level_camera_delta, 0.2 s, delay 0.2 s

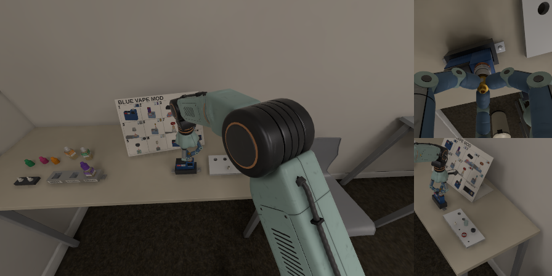R -80 536 450, 0 100 0, 72 -1 -70, 8, tips 0 -12 131, 11 6 132, -10 6 131. Camera 1498, 0 69 73, 100 0 0

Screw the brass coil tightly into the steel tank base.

R499500500500495500492t500501500i499500500m501500500
